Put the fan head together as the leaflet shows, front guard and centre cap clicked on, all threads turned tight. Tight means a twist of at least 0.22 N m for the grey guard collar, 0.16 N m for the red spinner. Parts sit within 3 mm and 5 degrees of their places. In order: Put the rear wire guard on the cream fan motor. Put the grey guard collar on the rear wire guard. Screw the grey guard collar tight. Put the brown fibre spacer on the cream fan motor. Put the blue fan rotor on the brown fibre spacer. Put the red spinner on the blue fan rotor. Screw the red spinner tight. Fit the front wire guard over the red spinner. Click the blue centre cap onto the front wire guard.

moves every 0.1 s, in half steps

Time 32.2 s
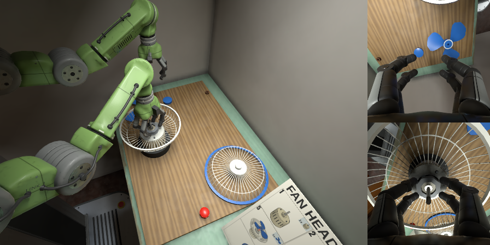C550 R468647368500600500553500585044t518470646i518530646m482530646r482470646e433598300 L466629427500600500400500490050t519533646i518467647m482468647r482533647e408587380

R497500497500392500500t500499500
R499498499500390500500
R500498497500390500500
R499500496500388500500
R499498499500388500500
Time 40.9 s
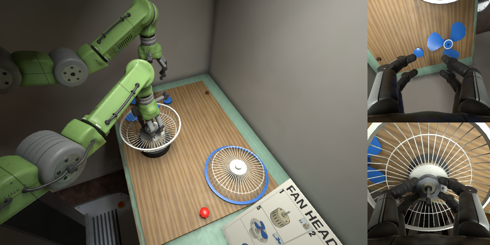C550 R468647368500600500564500423038t519473646i518527646m482527646r482473647e433587299 L466629427500600500400500490050t519533646i518467647m482468647r482533647e408587380

Rt500498500i500496500m500496500r500499500
Rt499500500i500499500m500499500r500502500
R499498496500504500500t500513496i500481494m500481494r500521494
R497500497500522500500t500527490i500464483m500464484r500538483
R499500499500546500500t500535484i500454473m500455474r500548473
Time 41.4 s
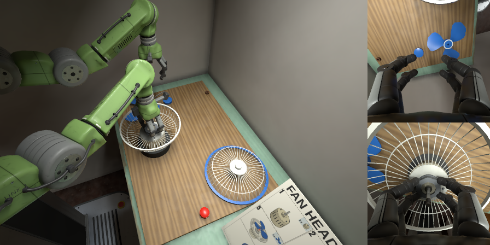C550 R468647368500600500562500421033t519474646i518524646m482524646r482475646e433587299 L466629427500600500400500490050t519533646i518467647m482468647r482533647e408587380

R499500499500576500500
R500500497501598501500t499532485
R500500497503608500500t499531485i500455474r500545474
R500500497500610500500m500456475
R500500497500610500500
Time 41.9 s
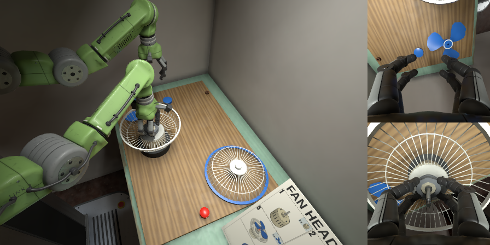C550 R467648368500600500475500403032t519476645i518524646m482524646r482475646e433590299 L466629427500600500400500490050t519533646i518467647m482468647r482533647e408587380

R500500497500612500500
R500500497501612499500
R500500497501610499500
R500500497501610499500
R500500497500612500500
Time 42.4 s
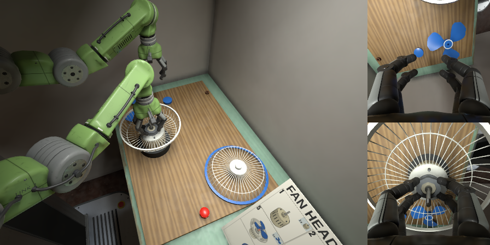C550 R467648368500600500409500458032t519476645i518524646m482524646r482475646e433593299 L466629427500600500400500490050t519533646i518467647m482468647r482533647e408587380

R500500497500612500500
R500500497501610499500
R500500497501610499500
R500500497500610500500
R500500497500612500500
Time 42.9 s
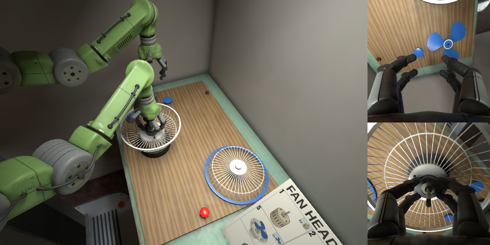C550 R467648368499600500420500560032t519476645i518524646m482524646r482475646e433596300 L466629427500600500400500490050t519533646i518467647m482468647r482533647e408587380

R500500497500612500500
R499500496500610500500
R499500496500610500500
R499500496500612500500
R499500496500612500500
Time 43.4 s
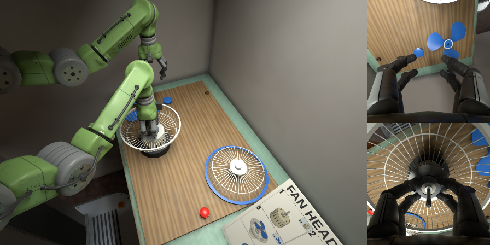C550 R468648368500600501506499600032t519476645i518524646m482524646r482475646e433599300 L466629427500600500400500490050t519533646i518467647m482468647r482533647e408587380

R499500496500610500500
R499500496500608500500
R499500496500590500500
R499500496500566500500t499524490i500464483m500465483r500536483
R499500496500536500500t500508497i500487496m500487496r500513496
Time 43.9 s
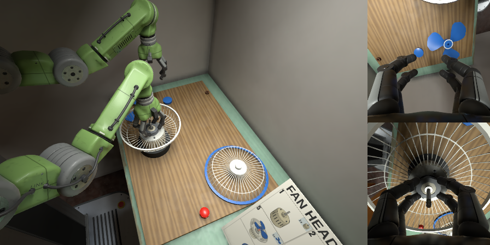C550 R468648368500600500571499570032t519476645i518524646m482524646r482475646e433601300 L466629427500600500400500490050t519533646i518467647m482468647r482533647e408587380

R499498496t500499500i500501500m500501500r500499500
Rt500499500i500501500m500501500r500499500e501478501
Rt500499500i500501500m500501500r500498500e501478501
Rt500498500i500501500m500501500r500498500e501478501
Rt500497500i500502500m500502500r500498500e501478501
Ri500502500m500502500r500498500
Rt500499500r500499500
R499498499500496500500t500501500
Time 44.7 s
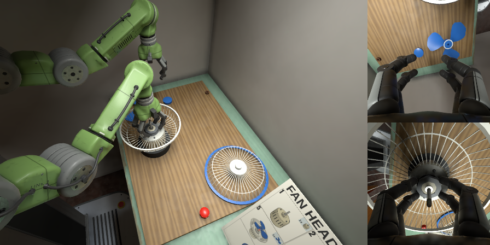C550 R468648368500600500575500566042t519471646i518529646m482529646r482471646e433601300 L466629427500600500400500490050t519533646i518467647m482468647r482533647e408587380

R499496499500476500500
R499494499500452500500
R500496497500420500500t500499500i500501500m500501500r500499500
R500498497500396500500r500498500
R499500496500384500500i500501500m500501500
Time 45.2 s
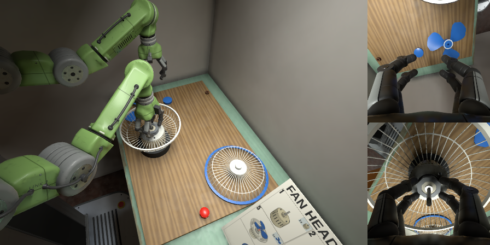C550 R468648368500600500533500595043t519471646i518530646m482529646r482470646e433600300 L466629427500600500400500490050t519533646i518467647m482468647r482533647e408587380

R499498499500380500500t499499501i500501500m500501500
R499498499500380500500t499499501
R499498499500380500500
R500498497500380500500t500499500
R500500497500380500500
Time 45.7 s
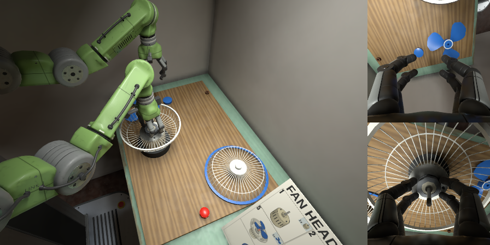C550 R468647368500600500433500575045t518470647i518530646m482530646r482469646e433597300 L466629427500600500400500490050t519533646i518467647m482468647r482533647e408587380

R497498497501380499500
R497498497501382499500
R497498497499382499500
R499498499499380499500
R499498499500380500500
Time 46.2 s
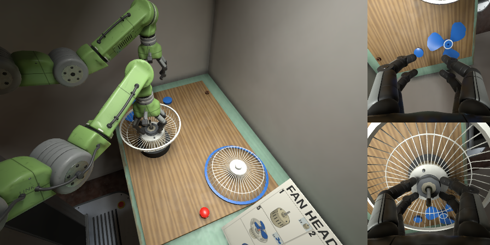C550 R467647368500600500401500490045t519469646i518530646m482530646r482469646e433595300 L466629427500600500400500490050t519533646i518467647m482468647r482533647e408587380

R500500497500380500500
R500500497500382500500
R500498497501382499500
R497498497500380500500
R499498496500380500500
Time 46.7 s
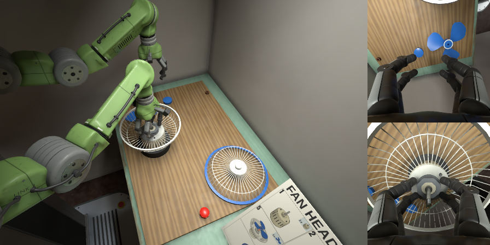C550 R468648368500600500460500408045t519469646i518530646m482530646r482469646e433592299 L466629427500600500400500490050t519533646i518467647m482468647r482533647e408587380

R499498499500380500500
R500498497500380500500
R499498499500380500500e500480500 Le501502501
R500498497501382499500
R499498499501382499500
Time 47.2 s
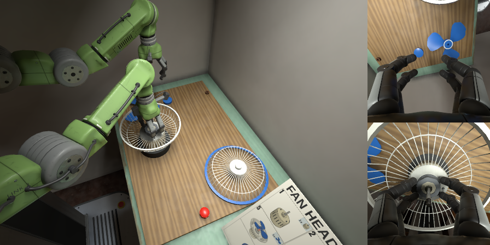C550 R468647368500600500569500427045t519469646i518530646m482530646r482469646e433588299 L466628427500600500400500490050t519533646i518467647m482468647r482533647e409587380

R499500496500384500500t500502500i500498500m500498500r500502500
R497498497500404500500t500508500i500496500m500496500r500504500
R500498497500430500500t500505500i500496500r500504500
R499498499500460500500t500505500i500496500m500496500r500504500
Rt500498500i500501500m500496500r500499500
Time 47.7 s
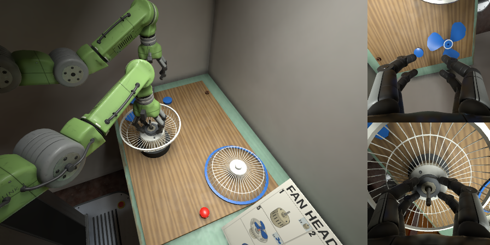C550 R468647368500600500600500492038t519474647i518527646m482527646r482472646e433585299 L466629427500600500400500490050t519533646i518467647m482468647r482533647e409588380

Rt500501500i500499500m500499500r500501500
R499500496500504500500t500514495i500480494m500481494r500520494
R499502496500524500500t500526490i500466486m500468487r500535486
R500502497500548500500t500522492i500470488m500471489r500530488
R500502497501580501500t499524490i500466485m500468486r500533485
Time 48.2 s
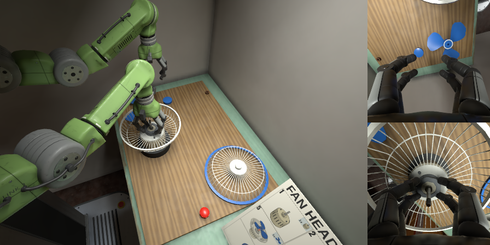C550 R468648368500600500597500478033t519476646i518525646m482524646r482475646e433586299 L466629427500600500400500490050t519533646i518467647m482468647r482533647e409588380

R500502497501602501500t499527488i500462482m500464483r500537482
R500504497500614500500t499530486i500459478m500461479r500541479
R500502497500618500500t499532484i500455475m500457476r500544476
R500502497500618500500i500456476m500458477
R500502497500616500500
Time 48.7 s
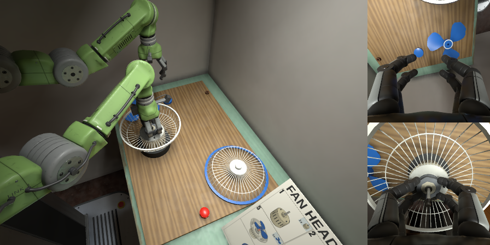C550 R467648368500600500537500407032t520477645i518525645m482523645r482475646e433590299 L466629427500600500400500490050t519533646i518467647m482468647r482533647e409588380

R500502497500616500500t498531485
R500502497500618500500
R500502497500618500500
R500502497500618500500
R500502497500616500500
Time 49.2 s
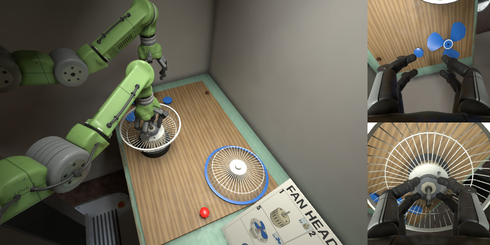C550 R467648368500600500448500415032t519477645i518525645m482523645r482475646e433593299 L466629427500600500400500490050t519533646i518467647m482468647r482533647e409588380

R500502497500618500500
R500502497500618500500
R500502497500618500500
R502502496500616500500
R500504494500616500500
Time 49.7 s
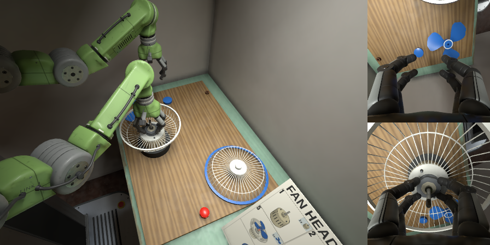C550 R467648368500600500401500511032t519477645i518525645m482523645r482475646e433596299 L466629427500600500400500490050t519533646i518467647m482468647r482533647e409588380

R499504496500616500500
R499506496500616500500
R499506496500608500500
R499506496500598500500
R499506496500584500500
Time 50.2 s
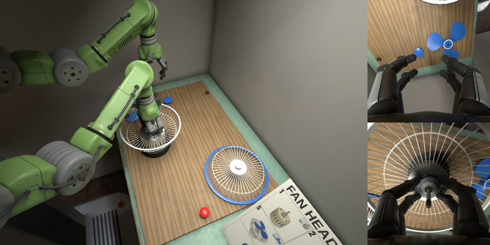C550 R468648368500600500445500584032t519477645i518525645m482523645r482475645e433598300 L466628427500600500400500490050t519533646i518467647m482468647r482533647e409588380

R499506496500572500500
R499506496501560501500
R499506496501552501500
R499506496500544500500
R500506497500536500500
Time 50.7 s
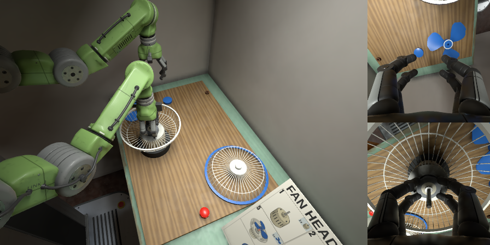C550 R468648368500600501502499600032t519476645i518525645m482524645r482476645e433599300 L466628427500600500400500490050t519533646i518467647m482468647r482533647e409588380

R500506497500522500500
hold
hold
R499502496t500524490i501465484m501466484r501534485
R499500496t500509498i500487497m500487497r500513497
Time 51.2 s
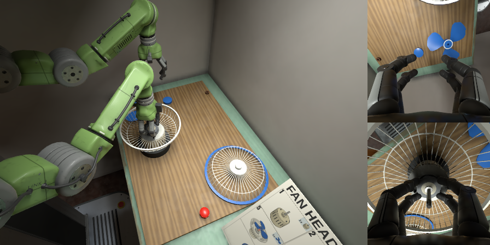C550 R468648368500600501510499599032t519476645i518525645m482524645r482476645e433599300 L466629427500600500400500490050t519533646i518467647m482468647r482533647e409588380

Rt500499500i500500501m500500501r500500501
R499496496t500499500i500501500m500501500r500499500
R499476496t500499499i500501499m500501499r500499499
R499452496500502500500t500499499i500501499m500501499r500499499
R500432497t500497500i500501500r500498500
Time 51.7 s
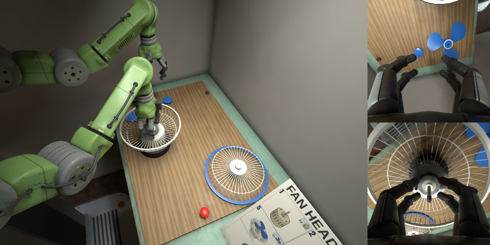C550 R468644368500600501512499599037t519474645i518527646m482526646r482474645e433598300 L466629427500600500400500490050t519533646i518467647m482468647r482533647e409588380

R499430496500498500500t500500501i500499501m500499501r500501501
R500436497499490501500t500502501i500496500m500496500r500504500
R502448496499480501500t500513497i500480495m500481495r500520495
R511466482499464499500t500502501i500498501m500499501r500501501
R521482464499444499500t500508498i500488497m500489497r500511497
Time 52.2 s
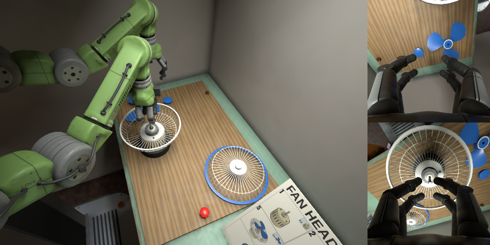C550 R469630367500600501498499600020t519480645i518516644m482516644r482484644e435592301 L466629427500600500400500490050t519533646i518467647m482468647r482533647e409588380

R534490446500422500500t500495502i500509503m500509503r500491503
R543492432500404500500i500507501
R549494424499396499500i500509502
R549496424499392499500
R551498425497392500500
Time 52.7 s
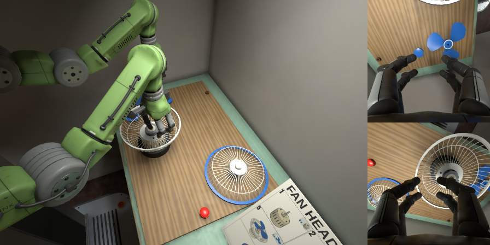C550 R480628350500600501426499567033t519476647i518525646m482525647r482476647e435589291 L466628426500600500400500490050t519533646i518467647m482468647r482533647e409588380

R552500424497392500500
R552500424499392499500
R551502423499392499500
R549504424499392499500
R548508425499392499500
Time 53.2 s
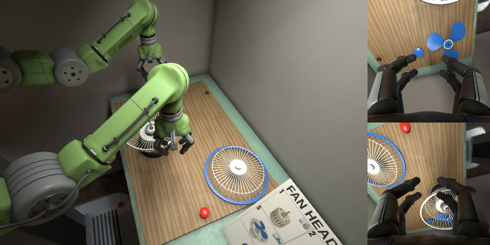C550 R492628333500600500401500487033t519476647i518525647m482525647r482475647e436584282 L466629427500600500400500490050t519533646i518467647m482468647r482533647e409588380

R546512429499392499500
R545516431499392499500
R545522434501392499500
R543530435500392500500
R539538439499392499500
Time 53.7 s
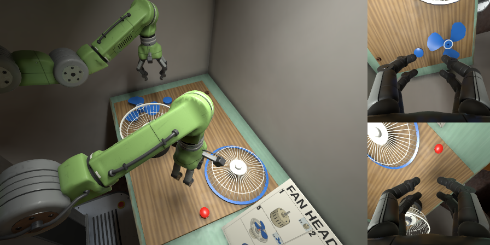C550 R505634314499600501462500408033t519476647i518525647m482525647r482475647e438580277 L466629427500600500400500490050t519533646i518467647m482468647r482533647e409588380

R537546443500392497500
R532560449500392497500
R528570454500394497500
R525578460500394497500
R524578464500398497500
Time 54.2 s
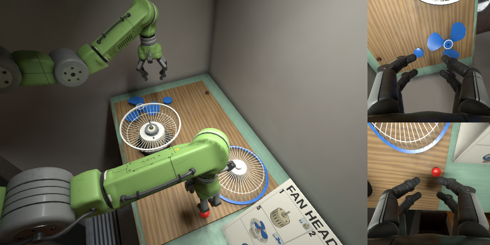C550 R513650302499600500552500415033t519476647i518525647m482525647r482475647e441582274 L466628426500600500400500490050t519533646i518467647m482468647r482533647e409588380

R519568471500414497500
R514546476501436499500
R506502486501464499500
R503456494
R499420499
